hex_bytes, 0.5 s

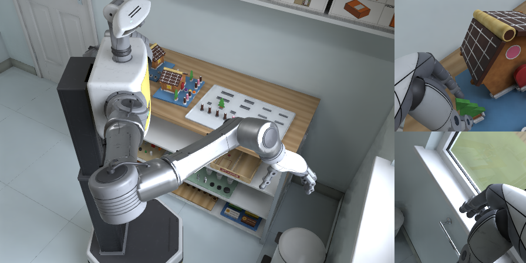R 273 769 605, 0 100 0, 100 0 3, 104, tips 9 -10 133, 25 112 135, 7 113 135, -11 113 131. L -379 1196 1938, 6 99 8, -44 10 -89, 15, tips 15 -29 134, 17 -73 136, 7 -47 77, -11 -43 70. Base. Camera 1265, 3 69 72, 100 -4 0

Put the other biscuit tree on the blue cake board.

8008008008008008000008008008008008008008008008008008008008697C8559800800800DA480080080080080080080680382180080180D800800800
